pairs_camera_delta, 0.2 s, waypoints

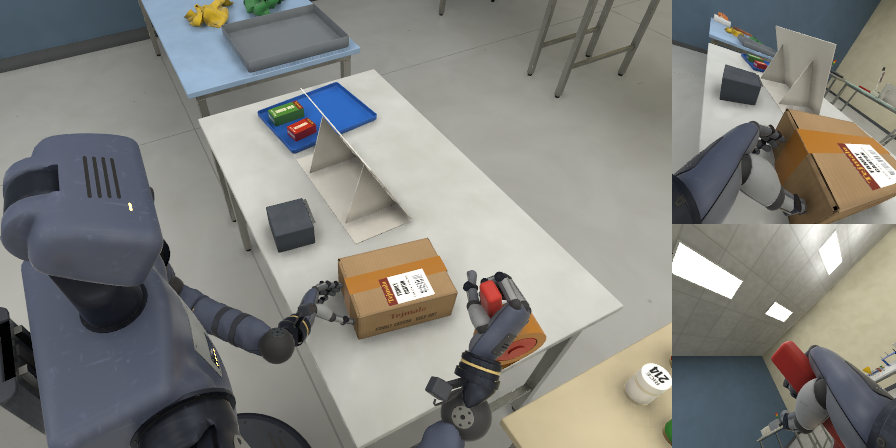R 230 66 721, -15 -84 52, 74 -44 -50, 0, tips -4 19 122, 20 36 76, 5 31 75, -8 22 72, -18 23 77. L 18 192 1117, 84 13 53, 30 71 -64, 85, tips 14 3 125, 21 -97 125, 4 -97 125, -13 -97 122, -27 -94 107. Base. Camera 1024, -3 -67 -75

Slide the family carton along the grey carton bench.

R: position x=-1 y=-1 z=+0 rotation rx=-0.4 ry=+0.3 rz=-0.3 thumb thumb_x=-4 thumb_y=+6 thumb_z=-1 index index_x=+0 index_y=-1 index_z=-4 middle middle_x=+0 middle_y=+0 middle_z=-3 ring ring_x=+0 ring_y=+0 ring_z=-3 little little_x=+3 little_y=+1 little_z=+0 | L: position x=+29 y=-15 z=+12 rotation rx=+0.0 ry=+0.2 rz=+0.1 grip=-1 thumb thumb_x=+1 thumb_y=+0 thumb_z=+0 index index_x=+1 index_y=+1 index_z=+0 middle middle_x=+0 middle_y=+0 middle_z=+0 ring ring_x=+0 ring_y=+0 ring_z=+0 little little_x=-1 little_y=-3 little_z=-2 | base forward=+0 left=+0 turn_left=+0.0
